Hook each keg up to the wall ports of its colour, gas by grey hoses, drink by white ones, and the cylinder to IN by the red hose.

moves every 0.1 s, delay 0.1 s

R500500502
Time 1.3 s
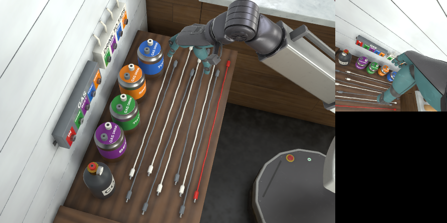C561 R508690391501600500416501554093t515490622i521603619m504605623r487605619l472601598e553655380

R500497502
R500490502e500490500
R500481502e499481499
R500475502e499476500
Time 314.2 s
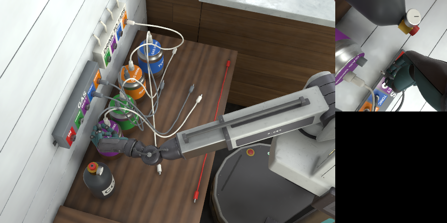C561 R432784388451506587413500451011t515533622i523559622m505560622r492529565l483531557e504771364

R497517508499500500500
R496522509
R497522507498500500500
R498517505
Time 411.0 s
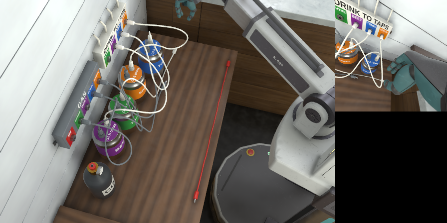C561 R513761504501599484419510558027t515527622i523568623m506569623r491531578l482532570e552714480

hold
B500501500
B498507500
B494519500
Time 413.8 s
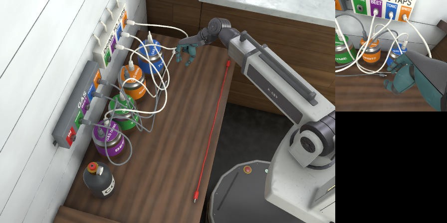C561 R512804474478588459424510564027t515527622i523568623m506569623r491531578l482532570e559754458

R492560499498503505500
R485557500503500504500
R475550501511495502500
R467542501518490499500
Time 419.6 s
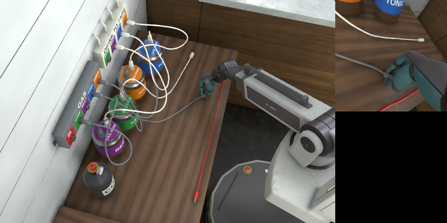C561 R539846463497593463454532583012t515533622i524560622m507559623r492528565l483531556e569781442

hold
hold
hold
Rt502516494i498492498m499492496r500501499
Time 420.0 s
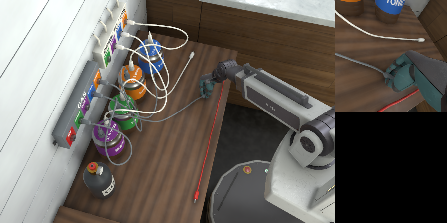C561 R539846463497593463454532583012t515533622i524560622m507559623r492528565l483531556e569781442

R499501500t500504499i500498500m500498499r500500499
Rt500499500i500501500m500501500r500499500
R499500501r500499500
R500494501501500500500t500500499m500501500
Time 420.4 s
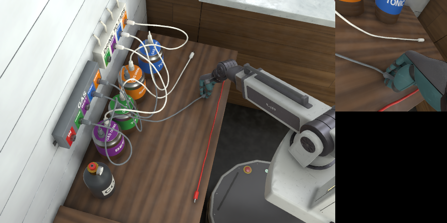C561 R539846463497593463454532583015t515531622i524562623m507559623r492527565l483531556e569781442

R500488501502498500500t500500499i500501500m500502500
R499487501503489498500t500497500i500504500m500504500
R497490501503479494500t500494500i500507500m500509500r500500503l500500505
R497494500503474491500t500496500m500507500r499502507l499500506
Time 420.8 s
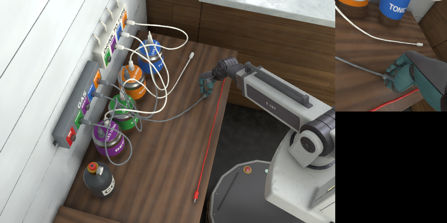C561 R539842464506594467442530576022t515529622i524565623m507565623r492527566l483531557e568777442

R497496500503472491500l499500507
R496497499502471491500l499501509
R496497499501471492500r500501503
R497498499500471492500r500501503l500501505
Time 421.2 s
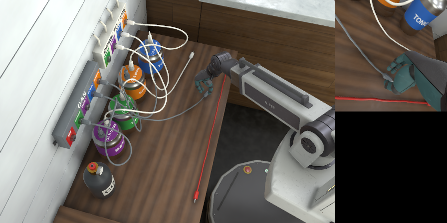C561 R539840463530593478420537547028t514526622i524569623m507569623r491529574l482532567e561775446

R497499498500471492500r500501503l500501504
R496499498500471492500r500501502l500501502
R497499498499472493500r500501502l500500502
R497499498498471493500
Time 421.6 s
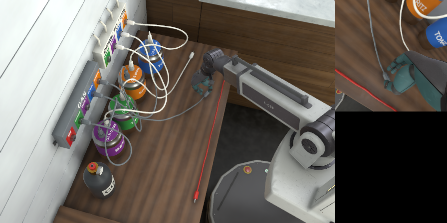C561 R539839463546589494412546511028t514526622i524569623m507569623r492531577l481532570e554774448

R497499498497471494500
R498499498497471494500
R498499498496471494500
R498499498495471494500
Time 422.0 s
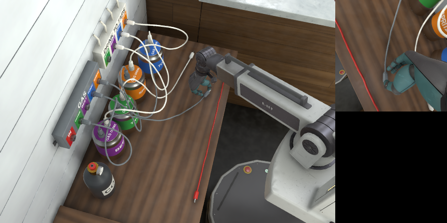C561 R538839463552584512420553472028t514526622i524569623m507569623r492531578l481532570e547774450

R498499499494471495500
R499498499494471496500
R499498499493471496500
R500499499492472496500
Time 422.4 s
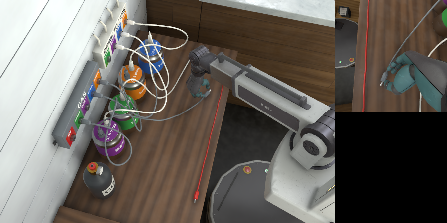C561 R537838462549583527444553437028t514526622i524569623m507569623r492531578l481532570e541774451

R500499499492472496500
R500498499491472497500
R499498499490472497500
R499499500489472498500
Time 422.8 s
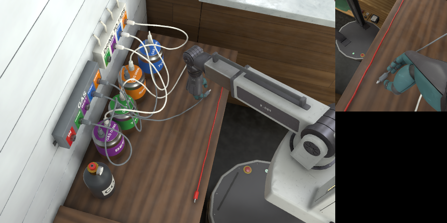C561 R537837462539585535478545413028t514526622i524569623m507569623r492531578l481532570e536775453

R500499500488473498500
R500498501487474498500
R500498501486474499500
R500498501484474500500
